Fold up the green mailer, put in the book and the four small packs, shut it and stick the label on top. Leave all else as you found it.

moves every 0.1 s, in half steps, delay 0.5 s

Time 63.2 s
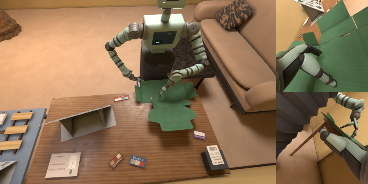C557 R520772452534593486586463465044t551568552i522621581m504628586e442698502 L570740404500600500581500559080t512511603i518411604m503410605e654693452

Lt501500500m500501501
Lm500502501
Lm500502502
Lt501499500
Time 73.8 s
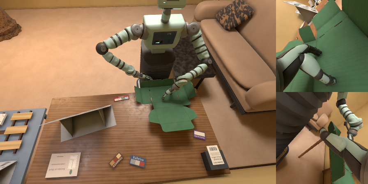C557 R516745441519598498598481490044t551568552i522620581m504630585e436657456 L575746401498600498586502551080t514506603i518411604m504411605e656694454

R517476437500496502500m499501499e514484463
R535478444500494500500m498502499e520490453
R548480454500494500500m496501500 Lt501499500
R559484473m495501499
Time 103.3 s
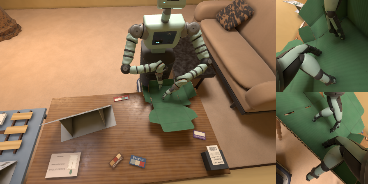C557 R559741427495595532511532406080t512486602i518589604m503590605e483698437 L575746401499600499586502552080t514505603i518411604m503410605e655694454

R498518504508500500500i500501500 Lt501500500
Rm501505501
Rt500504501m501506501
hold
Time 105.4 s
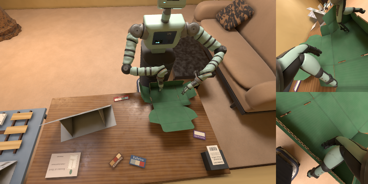C557 R559740425494590543510543410080t513492603i518586605m503586606e485696435 L618722399488599492582514555080t513511603i518411604m504411605e684674473

L569570481496504504500
Rt501500500m502520495 L565568483496502504500
L541546490
Rm502521495
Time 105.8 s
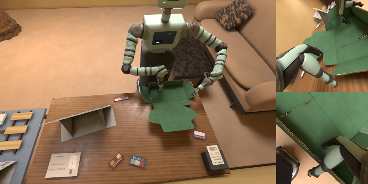C557 R559740425494590543510543410080t513494603i518586605m503587606e485696435 L638728397483598489581521555080t513511603i518411604m504411605e686677480

hold
Rm502522495
Rm502522494
hold
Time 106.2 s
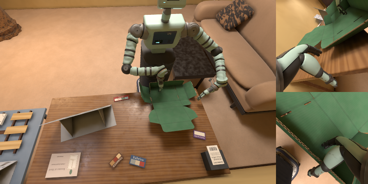C557 R559740425494590543510543410080t513494603i518586605m503587605e485696435 L651740394478597486581526553080t513511603i518411604m504411605e682686479

Rm503523494 L498504496
L498504494
hold
Rm503523494
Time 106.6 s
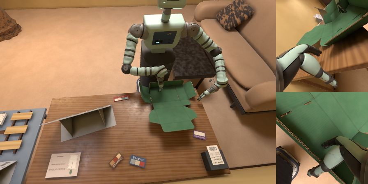C557 R559740425494590543510543411080t514494603i518586605m503588605e485696435 L651741394479597486581525553080t513511603i518411604m504411605e682686479

hold
R498520502
Lt508498501i501496499m499494499
Rt499500500 Lt520485500i502485493m500482495
Lt520477501i503487494m500478492
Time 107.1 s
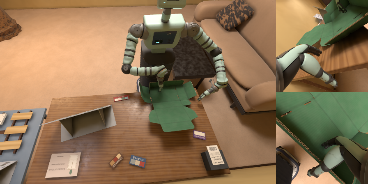C557 R559740425494590543510543411080t514494603i518586605m503588605e485696435 L651741393479597486581525553080t513511603i518411604m504411605e681686478

Lt517463499i502490494m500479490
Lt509460493i502492494m500483490
Rm503524493 Lt504459486i501492494m500488492
Lt499462479i501492494m500491493
Lt496469477i501492494m500493494
Lt495479479i501492494m500494496
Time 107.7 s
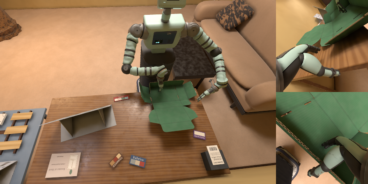C557 R559740425494590543510544411080t513494603i518586605m503588605e485696435 L651741393479597486581525553080t534489605i520398598m504389598e681686478

Rt501501500 Lt497489485i501493493m500496497
Lt504494488i501493493
Rt501500500 Lt508495490i501493493
Lt508495491i501493493m500498498
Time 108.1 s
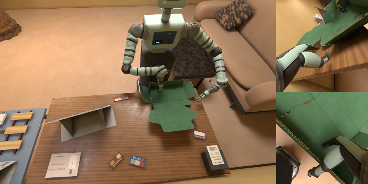C557 R559740425494590543510544411080t513494603i518587605m503588605e485696435 L651741393479597486581525553045t538441586i521392594m504375589e681686478

Lt505496492i501494493
Lt503498494i500497496
Lm500499498
Lt501499497i500498497
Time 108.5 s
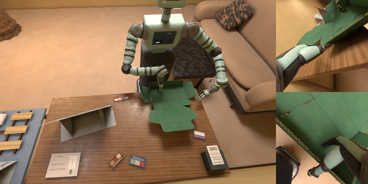C557 R559740425494590543510544411080t513494603i518587605m503588605e485696435 L651741393479597486581525553037t541428566i522384586m504373588e681686478

Lt501499497
hold
hold
Rm503525493
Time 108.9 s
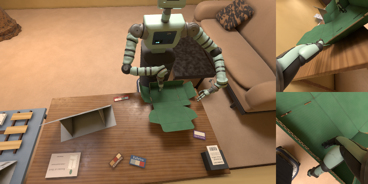C557 R559740425494590543510544411080t514494603i518587605m503588605e485696435 L651741393479597486581525553036t545425560i522381584m504371586e681686478

Rt500501500 Lm500497496
hold
hold
Rm504525493
hold
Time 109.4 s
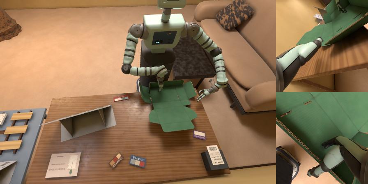C557 R559740425494590543510544411080t513494603i518588605m504588605e485696435 L651741393479597486581525553035t546424557i522380583m504372587e681686478

hold
hold
hold
Rm504525492
Rt499500500
hold
hold
hold
hold
hold
hold
Rt501500500
hold
hold
Rm503525493
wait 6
L493542480498500506500
L484578461494502510500
L474576463494502510500
Rm503525492 L467558470494502508500
L461536482496504504500
L458514494498504500500
L468484508502506494500
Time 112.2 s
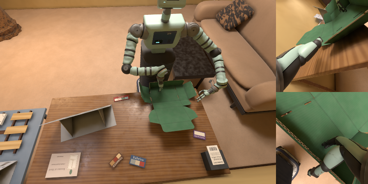C557 R559740425494590543510543411080t514494603i518588605m503589605e485696435 L650746390476596485581528552035t546424557i522380582m504372587e675692473

L477462521506510490500
L479452529507514488500i501496494
L470450531507518486500t501500501i501494492
Rm504526492 L461456526507520488500t504500501i502495492
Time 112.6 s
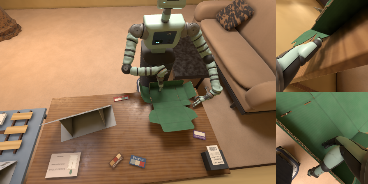C557 R559740425494590543510543411080t514494603i518588605m503588605e485696435 L642756385471594482580534548035t546424557i522380582m504372587e666698468

L451464520504522494500t510501501i502495492e515470487
Rt499500500 L439478509502520498500t514502501i503495492e499482480
L432490499500516500500t514504499i504495492e485496473
L435504487
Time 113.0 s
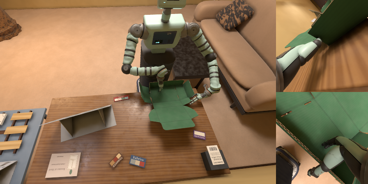C557 R559740425494590543510544411080t514494603i518588605m503588605e485696435 L636746391479597489588524541035t541423557i522378580m504372587e675691472

L439522479500504500500t493498499i498506508m501494491
Rm503526491 L447536473t490496501i497507511
L461540474m502494491
L510512495m501494490
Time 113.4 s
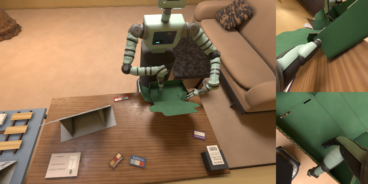C557 R559740425494590543510544411080t513494603i518588605m504588605e485696435 L625740394480598493593521531038t550424558i524374574m503372587e675688468

L557474519t499500500m501494490
L578458536498496502500t501500499m499495490
Rm502525493 L580458544498494502500t502499498m498499498
Rm502525493 L580458544500492500500t501500500m499503505
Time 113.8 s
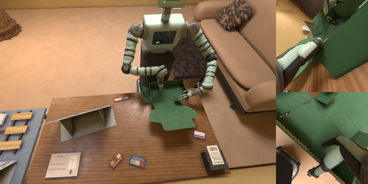C557 R559740425494590543510544411080t513494603i518588605m504589605e485696435 L612744390480598494594521528037t547423556i523378579m504369583e666692461

Rm502524493 L574462542502492500500t500501501m499505507
L545480524t500501502m500504506
Rt501500500 L516496507m500504504
Rm502523494 L504502498500498500500
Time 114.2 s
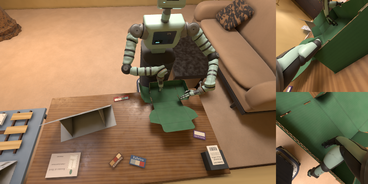C557 R559740425494590543510544411080t513493603i518588605m504589604e485696435 L624737395480598493593521530037t544421556i523379582m505364576e678686471

hold
Rm502523494
hold
Rm502523494
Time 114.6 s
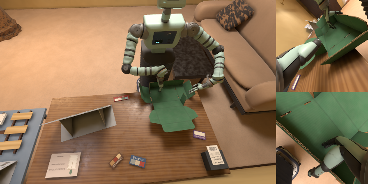C557 R559740425494590543510544411080t513494603i518588605m504589604e485696435 L636731402480598492592521534035t544422557i523379582m504369584e684681479

hold
L500504498
Rm501522495
L500504498
hold
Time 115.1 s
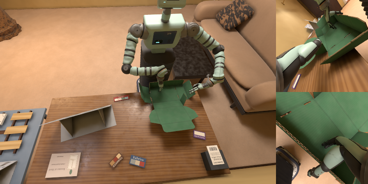C557 R559740425494590543510544411080t513493603i518588605m504589605e485696435 L636731402480598492591521535033t545422558i523379582m504371585e685681480

hold
hold
Rm502523494
hold
hold
Rm502523493
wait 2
Rm502524493
hold
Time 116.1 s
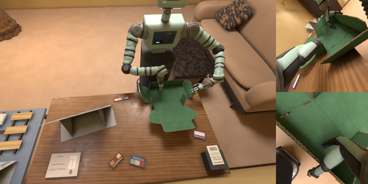C557 R559740425494590543511543411080t513493603i518588605m503588605e485696435 L636731402480598492591521535033t545422558i523379582m504371585e685681480

hold
hold
hold
hold
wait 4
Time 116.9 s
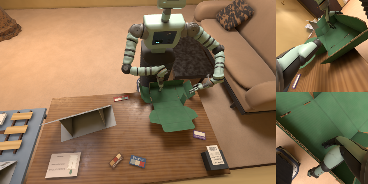C557 R559740425494590543511543411080t513493603i518588605m503588605e485696435 L636731402480598492591521535033t545422557i523379582m504371585e685681480

hold
Rm502524492
hold
Rm502525492
hold
hold
Rm502524493
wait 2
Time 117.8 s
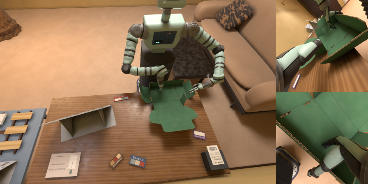C557 R559740425494590543511544411080t513493603i518588605m503589605e485696435 L636731402480598492591521535033t545422558i523379582m504371585e685681480

hold
hold
Rm501523494
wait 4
Rm502523494
hold
hold
hold
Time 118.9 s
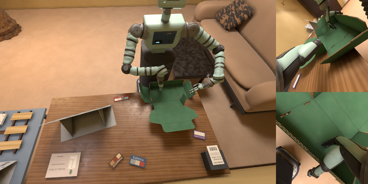C557 R559740425494590543511544411080t513493603i518588605m503589605e485696435 L636731402480598492591521535033t545422558i523379582m504371585e685681480

hold
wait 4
Rm502522494
hold
hold
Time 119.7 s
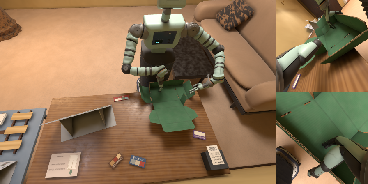C557 R559740425494590543511544411080t513493603i518588605m503589605e485696435 L636731402480598492591521535033t545422558i523379582m504371585e685681480

hold
Rt500501499
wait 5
Rt501500501
hold
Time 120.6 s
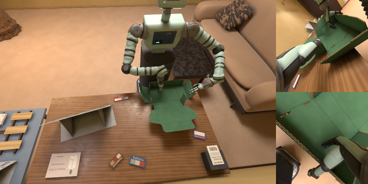C557 R559740425494590543510544411080t513494602i518588605m504588605e485696435 L636731402480598492591521535033t545422558i523379582m504371585e685681480

hold
Rt501501500
Rm502522495
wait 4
L506502540e522478535
L514500583500498500500
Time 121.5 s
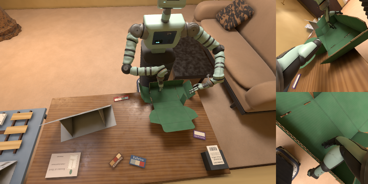C557 R559740425494590543510544411080t514493602i518588605m504588605e485696435 L636731402480598492591521535033t545422558i523379582m504371585e685681480

Rm501524493 L515496597500496500500
L515498599502496500500
L515502597502498502500
L513504595502498502500
Rm502524493 L509512595
L503524594502500500500e505454564
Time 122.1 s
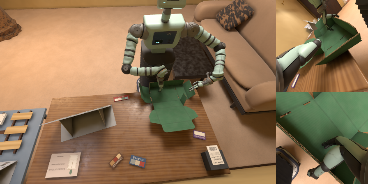C557 R559740425494590543510543411080t514493602i518588605m503588605e485696435 L639730417481598491591521536033t545422558i523379582m504371585e691675493

L500538588502500498500e501464556
L492548574504500496500
L472556533504500492500
Rt500501500 L452556494504502490500
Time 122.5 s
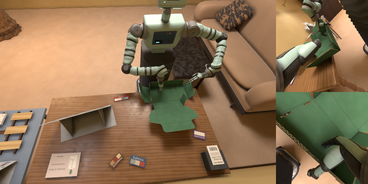C557 R559740425494590543511544411080t514493602i518588605m503588605e485696435 L642730436481598491590521538033t545422557i523379582m504371585e695665511

Rm502524492 L450534463504502494500
L459510446502502498500
L477500435502504500500
L492498429502506500500
